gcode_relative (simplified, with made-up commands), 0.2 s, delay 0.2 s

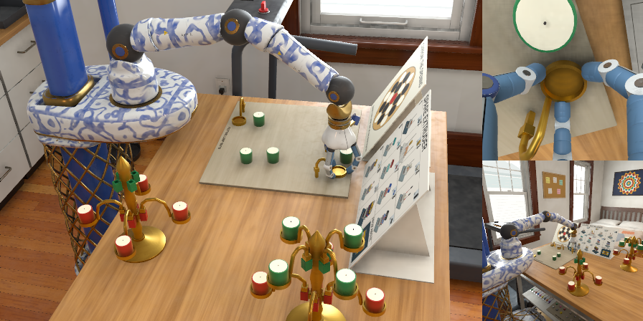R 683 -78 22, 1 0 -100, 60 -80 0, 41, tips 0 -27 146, 25 15 146, -25 14 146. Base. Camera 833 -1457 1050, -24 78 -58, 97 25 -6

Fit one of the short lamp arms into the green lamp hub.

G91 G1 X-3.3 Y-2.8 Z12.6 A0.0 B0.1 C-1.0 S25.9
